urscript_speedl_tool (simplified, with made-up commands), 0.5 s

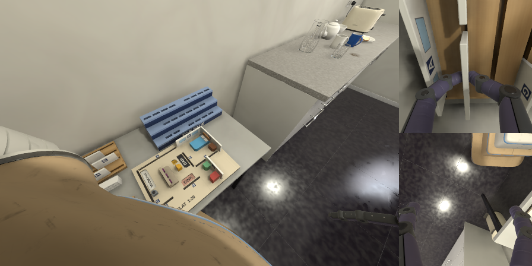R 394 384 14, 0 100 0, -88 0 48, 126, tips 0 -74 146, 0 74 147. L -712 596 184, -12 99 -9, 63 1 -78, 1, tips 0 10 145, 0 -8 146. Base. Head 29 52. Camera 664, 0 79 62, 100 0 0

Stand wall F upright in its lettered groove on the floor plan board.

right: speedl(in_tool([0.000, 0.000, 0.000, 0.00, 0.00, 0.00]), a=5)
right: rq_move(0)
right: set_thumb([0.000, 0.000, 0.000])
right: set_index([0.000, 0.000, 0.000])
left: speedl(in_tool([0.013, 0.016, -0.133, 0.04, -0.01, 0.28]), a=5)
left: rq_move(255)
left: set_thumb([0.000, 0.000, 0.000])
left: set_index([0.000, 0.000, 0.000])
set_base([0.000, 0.000, 0.000])
set_head([0.00, 0.00])
